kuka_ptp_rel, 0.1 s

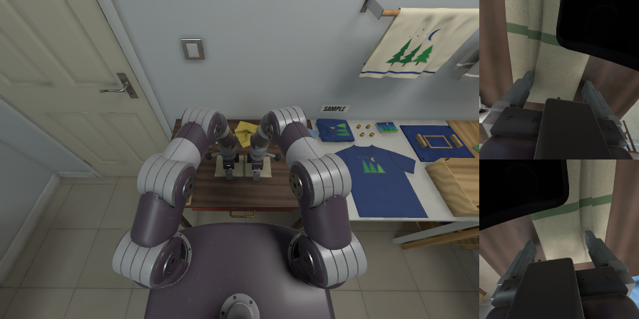R joints -15 52 31 73 0 24 -73, 477 -79 805, 0 0 -100, 100 -2 0, 94. L joints -18 57 23 76 0 24 -73, 481 48 804, 1 -1 -100, -100 1 -1, 94. Torso joints 755. Base. Head 0 57. Camera 13 0 1618, 54 0 -84, 0 -100 0

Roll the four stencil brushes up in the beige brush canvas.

R: PTP_REL {A1 -0.06, A2 0.32, A3 0.01, A4 -0.21, A5 -0.01, A6 -0.13, A7 0.07}
L: PTP_REL {A1 -0.01, A2 0.32, A3 0.01, A4 -0.21, A5 0.00, A6 -0.13, A7 0.01}
